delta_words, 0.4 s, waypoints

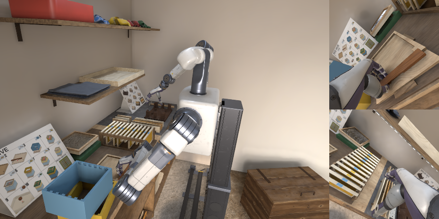R -55 517 1465, 0 100 0, -97 0 26, 96, tips 15 -12 123, 21 106 124, 4 106 125, -13 107 122, -28 104 102. L -202 795 978, -17 97 -16, 95 12 -28, 20, tips 11 -28 124, 21 -64 126, 4 -64 127, -12 -59 122, -28 -58 109. Base. Camera 835, 2 36 93, 100 -5 0

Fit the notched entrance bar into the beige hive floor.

R right 0 L right 0 open 21t502511500i500489499m500490499r500489500l500487500 B500500500
